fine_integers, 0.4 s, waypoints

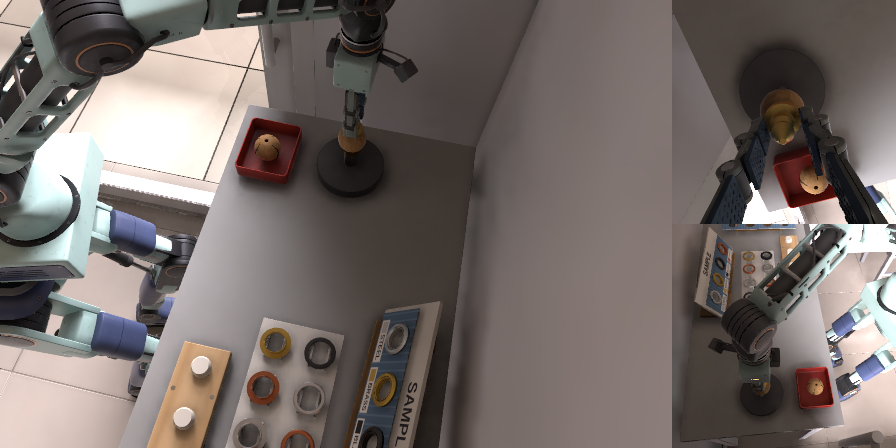R 598 125 171, -1 -1 -100, -33 -94 1, 34. Camera 512 -493 952, 5 46 -89, 100 -6 2
59792,12527,17099,30895,-5274,-124,3397

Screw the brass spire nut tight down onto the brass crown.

59798,12579,17066,31243,-2967,-98,99
